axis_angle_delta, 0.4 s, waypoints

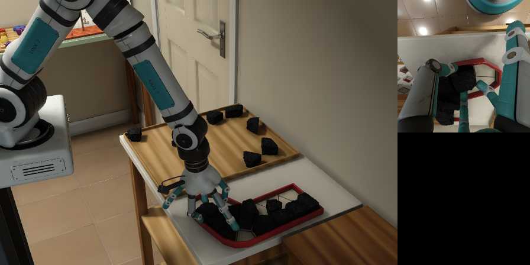R 481 -198 38, 14 0 -99, 73 68 10, 56, tips 0 -33 147, 106 -35 135, 21 30 147, -22 32 146, -105 -34 136. Base. Camera 217 -1089 849, 23 82 -52, 96 -29 -3

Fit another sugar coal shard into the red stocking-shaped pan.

position: 0.1 0.0 0.1; gripper: 5.5; thumb: 0.0 0.0 -0.1; index: 0.0 0.0 0.0; middle: 0.0 0.0 0.0; ring: 0.1 0.0 0.0; little: 0.0 0.0 -0.1
base: 0.0 0.0 0.0
